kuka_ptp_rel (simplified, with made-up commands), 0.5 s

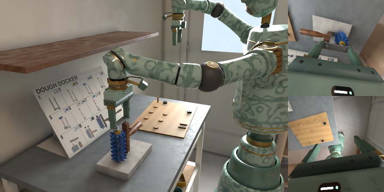R joints 134 23 -107 81 -95 116 -165, 495 -120 361, 0 0 -100, 0 -100 0, 110. L joints 89 59 -65 51 120 -126 30, 521 573 185, 0 0 -100, 8 100 0, 77. Torso joints 340. Base. Camera 179 1216 552, 34 -87 -36, -93 -36 -1

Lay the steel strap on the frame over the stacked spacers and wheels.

L: PTP_REL {A1 -0.46, A2 0.23, A3 -0.08, A4 1.34, A5 0.25, A6 0.28, A7 0.96}
L: GRIP(67.8)
